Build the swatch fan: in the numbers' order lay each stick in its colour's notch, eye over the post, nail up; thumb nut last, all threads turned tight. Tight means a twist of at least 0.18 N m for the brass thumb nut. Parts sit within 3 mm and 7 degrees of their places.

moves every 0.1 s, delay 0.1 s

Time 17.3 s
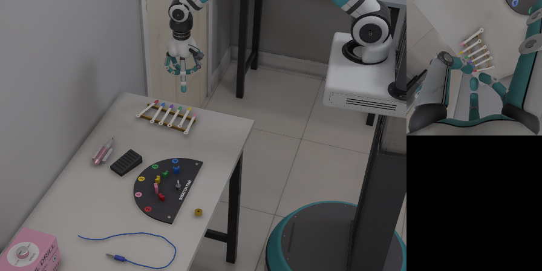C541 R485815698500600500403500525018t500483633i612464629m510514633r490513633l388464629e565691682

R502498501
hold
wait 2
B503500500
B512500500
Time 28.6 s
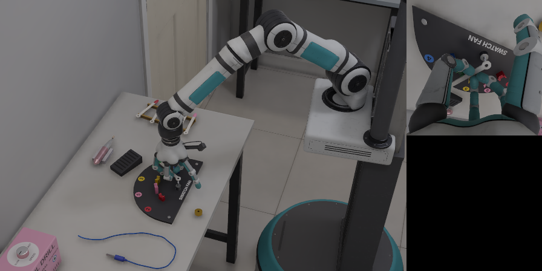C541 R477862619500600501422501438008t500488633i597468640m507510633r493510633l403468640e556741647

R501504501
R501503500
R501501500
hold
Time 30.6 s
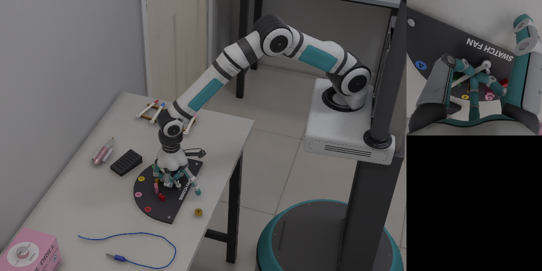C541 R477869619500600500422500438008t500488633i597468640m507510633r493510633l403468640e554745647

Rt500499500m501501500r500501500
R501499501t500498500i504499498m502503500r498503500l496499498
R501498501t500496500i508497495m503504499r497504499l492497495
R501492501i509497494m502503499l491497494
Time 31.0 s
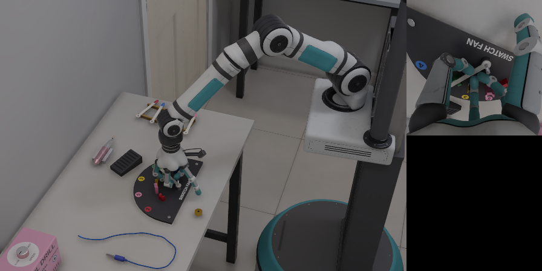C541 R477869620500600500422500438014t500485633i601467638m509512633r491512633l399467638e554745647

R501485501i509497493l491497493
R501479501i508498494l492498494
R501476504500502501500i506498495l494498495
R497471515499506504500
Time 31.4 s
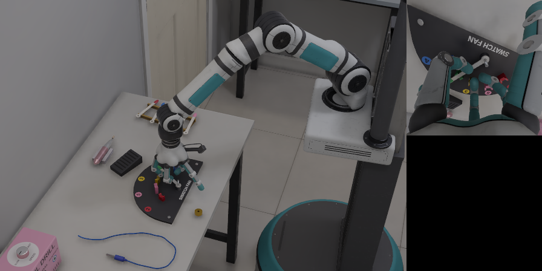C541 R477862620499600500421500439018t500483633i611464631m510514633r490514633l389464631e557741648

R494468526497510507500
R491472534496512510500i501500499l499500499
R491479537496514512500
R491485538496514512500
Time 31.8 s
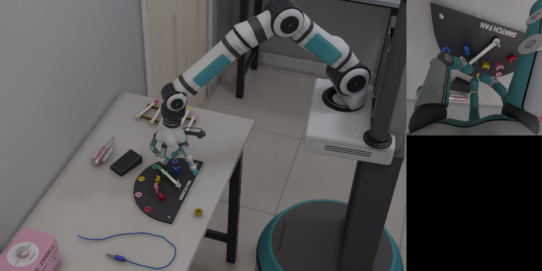C541 R473851633486599497413486454018t500483633i612464629m510514633r490514633l388464629e564731656

R490488539496514512500
R490490540496515512500
R489492541496516512500
R488493544496516510500
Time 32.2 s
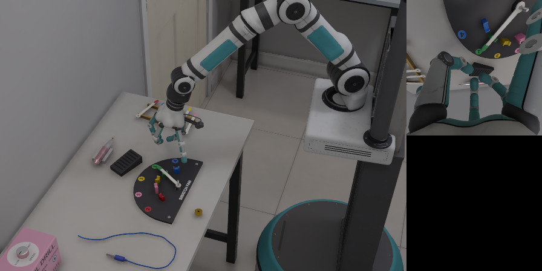C541 R468847647470595496409470472018t500483633i613464629m510514633r490514633l387464629e568727662

R488495546496517508500
R486496549496518505500
R485498551497518502500
R485500551497518498500
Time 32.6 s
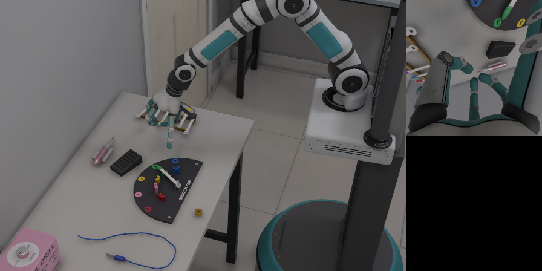C541 R462845667460592499408460498018t500483633i613464629m510514633r490514633l387464629e569725669

R486502549496518494500
R486503546496518492500
R486504543497517490500
R487506541497515489500
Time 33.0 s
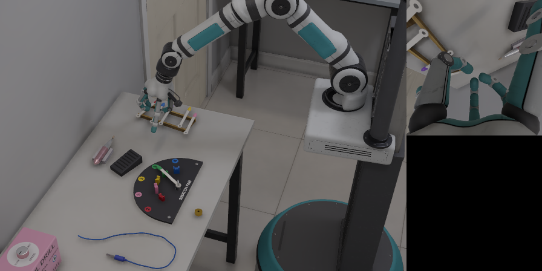C541 R455847690471596504408472527018t500483633i613464629m510514633r490514633l387464629e560734678

R488508540496514488500
R488511539496514488500
R488514537497514488500
R489520535497514489500
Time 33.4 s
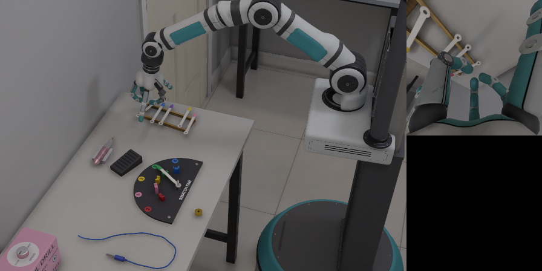C541 R451851704487599502411488545018t500483633i613464629m510514633r490514633l387464629e551744684

R490524532498512490500
R494524522499508494500
R497519511500504498500
R500509503
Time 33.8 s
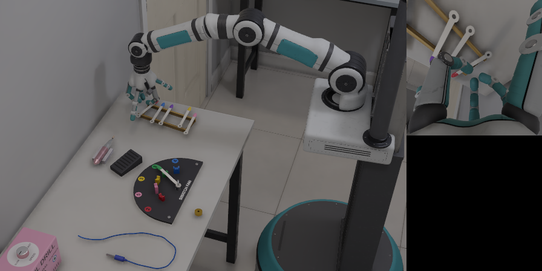C541 R447861716500600500418500558018t500483633i613464629m510514633r490514633l387464629e542765691

hold
hold
hold
hold
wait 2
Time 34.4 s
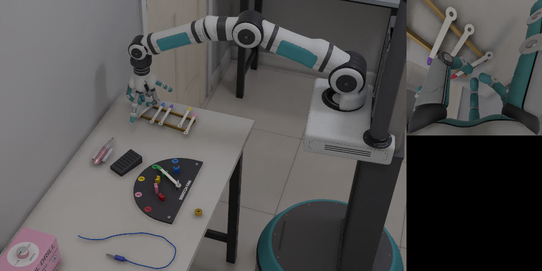C541 R447863716500600500418500558018t500483633i613464629m510514633r490514633l387464629e541767692

R500498500
hold
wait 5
R501504500
R501510500499500500500
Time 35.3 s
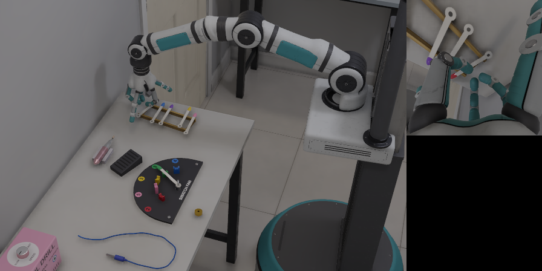C541 R447863716500600500418500558018t500483633i613464629m510514633r490514633l387464629e541767692

R501514500
R502515500
R502513500
R501509500
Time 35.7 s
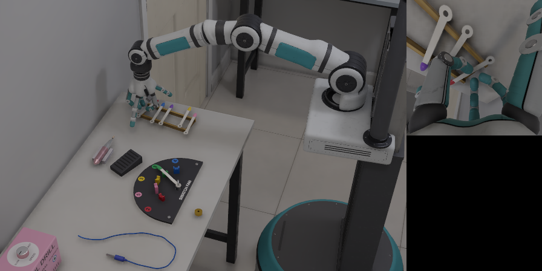C541 R447869715500600500418500558018t500483633i613464629m510514633r490514633l387464629e540770692

R501504500
hold
hold
hold
hold
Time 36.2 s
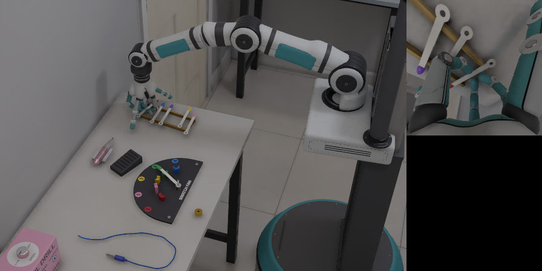C541 R447871715500600500418500558018t500483633i613464629m510514633r490514633l387464629e539772692

hold
hold
R501500501
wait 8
Rt500504500m498497500r502497500
Rt500505500m497496500r503496500
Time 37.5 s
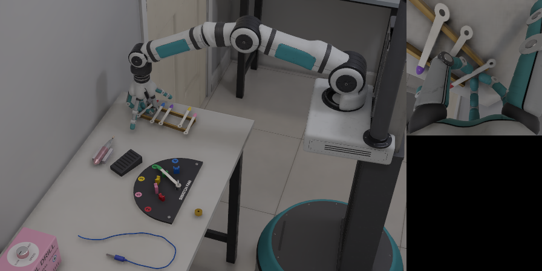C541 R447871716500600500418500558018t500483633i613464629m510514633r490514633l387464629e539772692

Rt500505500m497496500r503496500
Rt500505500m497496500r503496500
Rt500505500m497496500r503496500
Rt500502498m499499498r501498498
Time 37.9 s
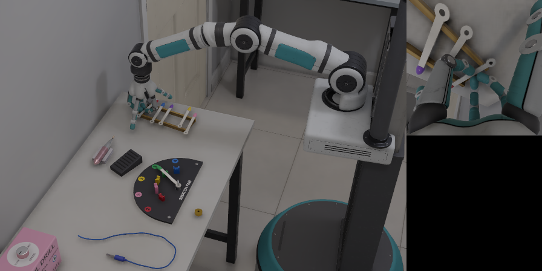C541 R447871716500600500418500558009t500488633i613464629m507510633r493511633l387464629e539772692

Rt500503496i496501504m498497496r502497496l504501504
Ri494502505l506502505
Rt500503498i494502505r501497497l506502505
Ri494502505l506502505
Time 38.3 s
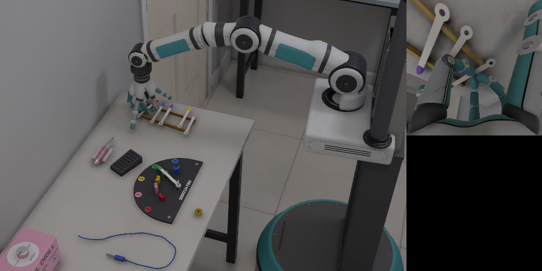C541 R447871716500600500418500558009t500488633i610465632m507510633r493510633l390465632e539772692

R501495500i494502505m499497498l506502505
R501489501i494502504l506502504
R501482499500499500500
R503477496500497501500
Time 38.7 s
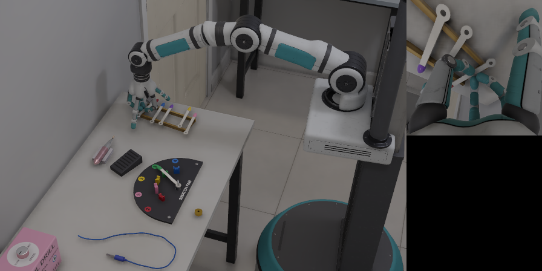C541 R447869716500600500418500558008t500488633i602467638m507510633r493510633l398467638e540771692

R505472486501489503500i497501502r501498499l503501502
R509469474502479507500
R512471464504472510500
R514476460505469511500
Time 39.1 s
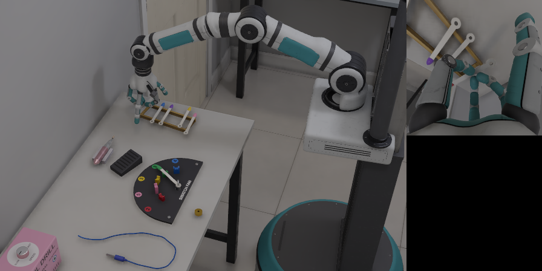C541 R448859710495600501410495544008t500488633i599468640m507510633r493510633l401468640e544758688

R513482460506468512500
R513486460506469512500
R514488460507469511500
R514489459508468510500
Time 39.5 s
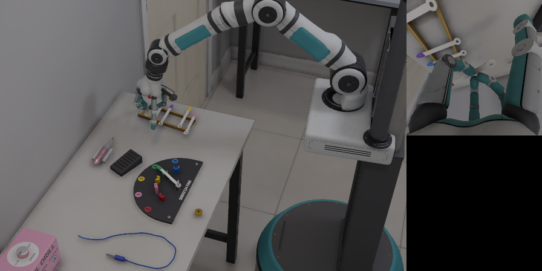C541 R453850690474597503404475493008t500488633i598469641m507510633r493510633l402469641e558735677

R513490459508468509500
R513491459509468507500
R513493458510468505500
R513494457510468504500
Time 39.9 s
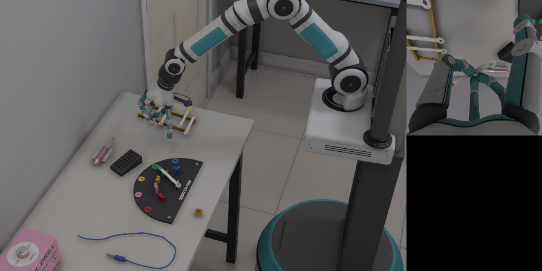C541 R457847674463593501419468451008t500488633i598469641m507510633r493510633l402469641e564729672

R513495457509468502500
R513496457510467500500
R512497457510467498500
R512498458510468496500
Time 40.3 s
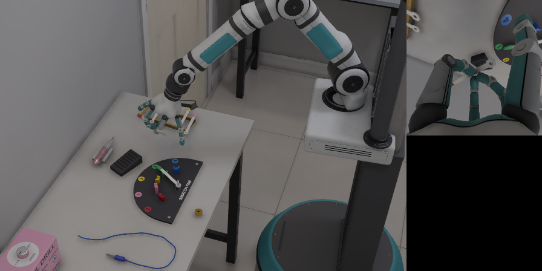C541 R462845656460592496452476415008t500488633i598469641m507510633r493510633l402469641e568726666

R512499458510468494500
R512500459510468492500
R511502459509468491500
R510503460508468490500
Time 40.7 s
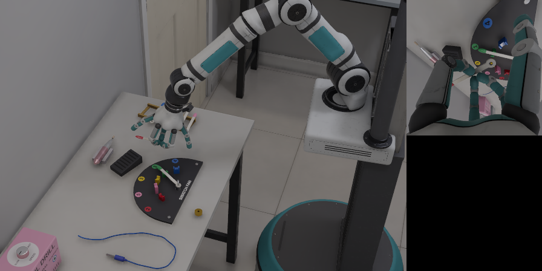C541 R467845637471595494496493400008t500488633i598469641m507510633r493510633l402469641e568727659

R511506460507468489500
R511508460507468489500
R511513461506469490500
R510519463505471491500t500504496m500497498r500498499
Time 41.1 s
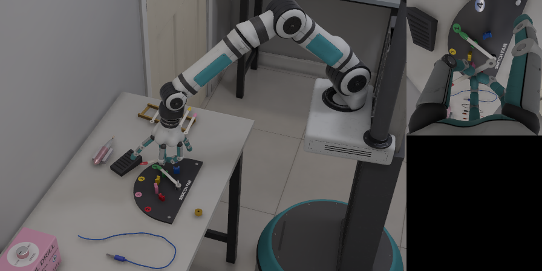C541 R472848620489599496542501409008t500488633i598469641m507510633r493510633l402469641e562734651

R508521472503478493500
R505519484502487496500
R503513495500495499500
hold
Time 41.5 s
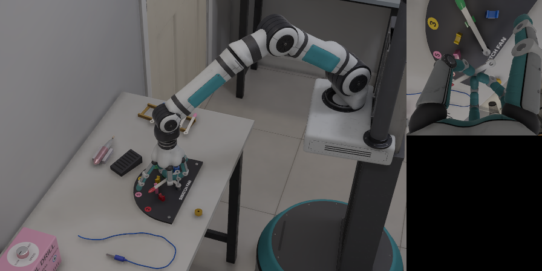C541 R475856608500600500569500428009t500488633i598469641m507510633r493510633l402469641e557743643

R501500501
hold
hold
hold
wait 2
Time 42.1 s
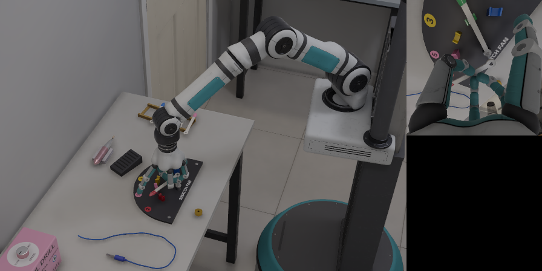C541 R475858607500600499570500428009t500488633i598469641m507510633r493510633l402469641e556744642

hold
R502505501499499501500
R503509501498500502500
R502509501498500502500
R501506501
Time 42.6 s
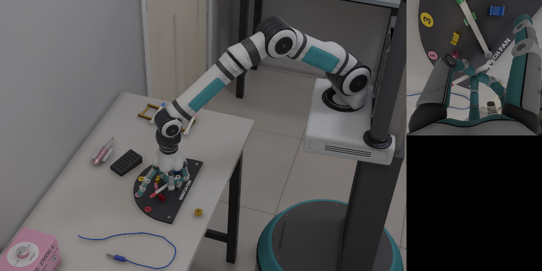C541 R475861607499600498570499428009t500488633i598469641m507510633r493510633l402469641e556744643

R501505501499500501500
R501504501
R501503501
R501503501
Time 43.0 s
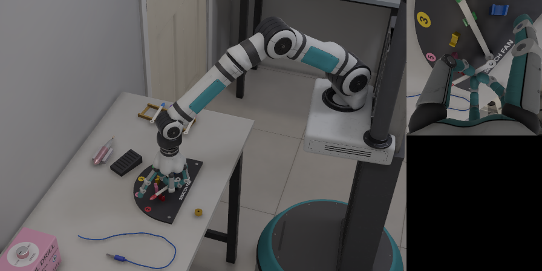C541 R475864607498600497570499429009t500488633i598469641m507510633r493510633l402469641e556745643

hold
hold
hold
hold
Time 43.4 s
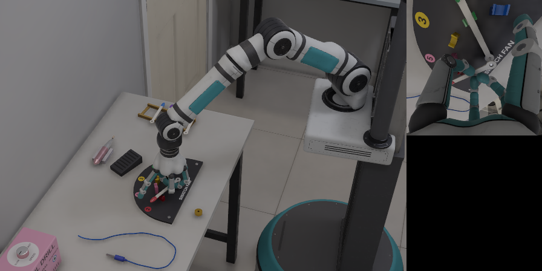C541 R475864607498600497570499429009t500488632i598469641m507510633r493510633l402469641e555745643

hold
R501499500
hold
R502500500
R502501501
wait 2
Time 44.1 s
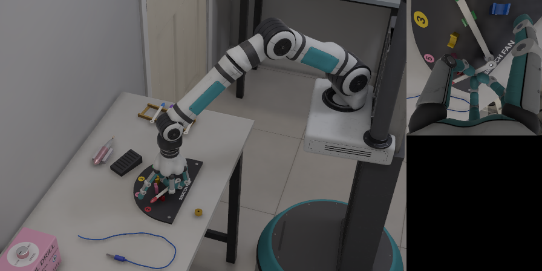C541 R475865607497600497570499429009t500488632i598469641m507510633r493510633l402469641e555745643

hold
R501499500t500503498m500496498
hold
hold
hold
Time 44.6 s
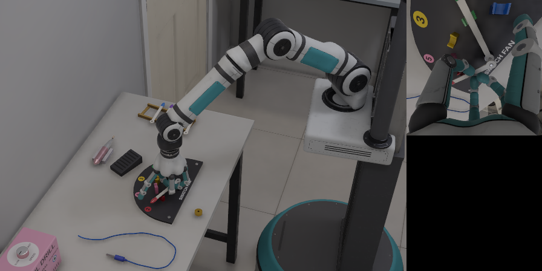C541 R475865607498600497570499429009t500488633i598469641m508510633r493510633l402469641e555745642

R501502501
R501505501
R501507501
R501507501
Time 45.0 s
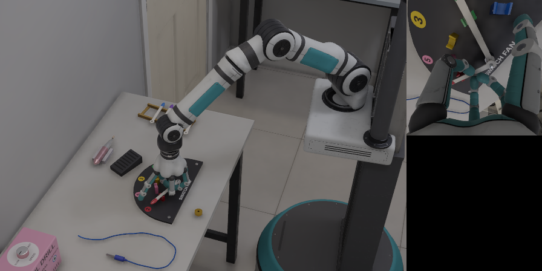C541 R475867607498600497570499429009t500488633i598469641m508510633r493510633l402469641e555746642

hold
hold
hold
Rt500502498m500497498
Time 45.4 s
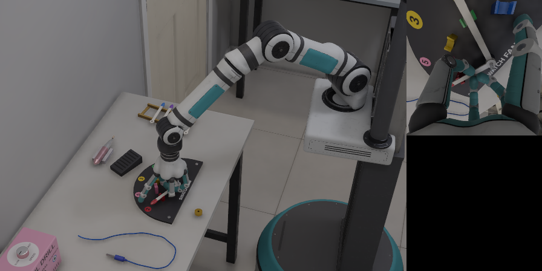C541 R475868607498600497570499429008t500488633i598469641m508510633r493508632l402469641e554747642

Rt500501499m500499499
Rt500499500m500501500
Rr499501500
Rt500498500m501501500
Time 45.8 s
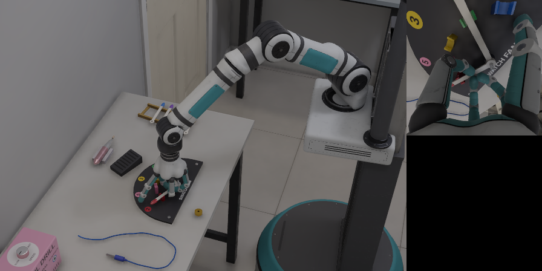C541 R475868607498600497570499429009t500488632i598469641m508511633r493508632l402469641e554747642

R501498500t500496500i507498495m502503500r497504500l493498495
R501492500t500496500i511496492r498504501l489496492
R501485501t500497500i511496492r498504501l489496492
R501478502500501500500i508497493l492497493
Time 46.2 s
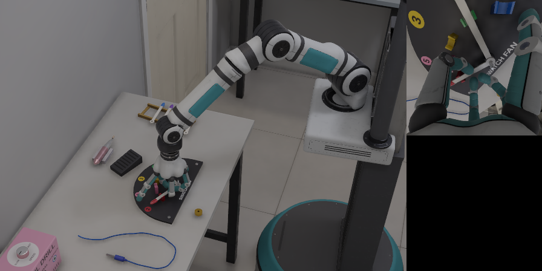C541 R475866607497600497570499429016t500484632i605466636m509513633r490512632l395466636e554746642

R502475506500504501500i505498495l495498495
R503470517498513504500i504499497l496499497
R504469529495523507500
R505473537493529510500
